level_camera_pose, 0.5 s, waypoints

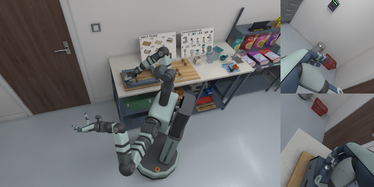R -70 1200 1104, 1 100 0, -100 1 8, 6, tips 16 24 90, 16 49 90, 6 36 62, -8 34 56. L -326 899 521, -71 5 71, 65 -34 68, 81, tips 13 10 103, 18 -89 104, 3 -89 105, -11 -90 102. Base. Camera 2081, 3 77 64, 100 -4 0
R483800526501600500400501508006t500500500i500500500m500500500r500500500 L419725380429505571565466568081t500500500i500500500m500500500r500500500 B500500500

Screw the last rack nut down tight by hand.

R483801526501600500400501509002t493504500i506495501m500500499r500500499
